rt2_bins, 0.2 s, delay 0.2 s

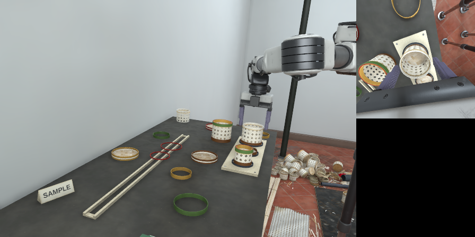R 528 -17 86, 0 0 -100, -100 9 0, 86. Base. Camera 434 1045 357, 35 -90 -25, -93 -37 5

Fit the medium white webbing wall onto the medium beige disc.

0 136 123 141 128 128 128 55 128 128 128
